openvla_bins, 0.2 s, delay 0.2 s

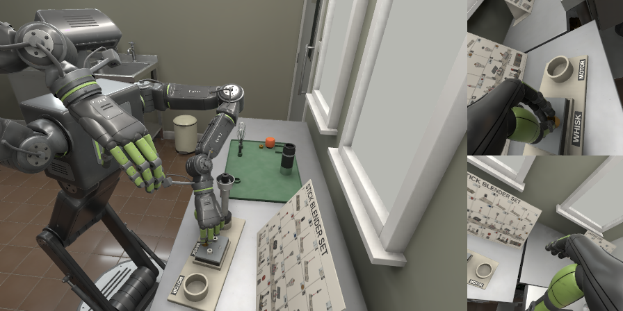R -182 27 489, -3 86 51, 92 23 -32, 96, tips 15 -12 123, 21 106 124, 4 106 125, -13 107 122, -28 104 102. L -88 252 842, -3 86 51, -35 -49 80, 1, tips 15 -38 124, 24 -56 126, 6 -53 124, -10 -40 66, -21 -39 59. Base. Camera 721, 3 -86 -51

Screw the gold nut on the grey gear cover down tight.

128 128 128 128 128 128 255 128 128 128 128 128 128 128 128 128 128 128 128 128 128 128 128 126 126 131 74 96 20 128 128 128 127 128 127 128 128 128 128 128 128 128 128 128 128 128 128
